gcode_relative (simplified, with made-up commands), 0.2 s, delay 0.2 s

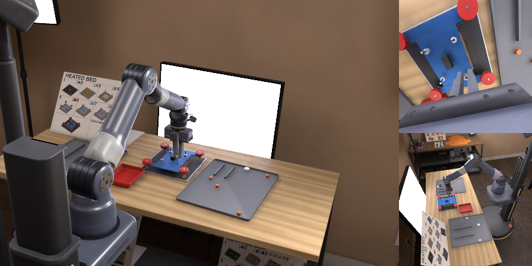R 625 -37 78, 0 0 -100, -7 -100 0, 11. Base. Camera -966 -744 976, 85 33 -42, 37 -93 3

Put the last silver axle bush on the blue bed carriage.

G91 G1 X-0.2 Y-0.6 Z-4.5 A0.0 B0.0 C0.0 S0.1
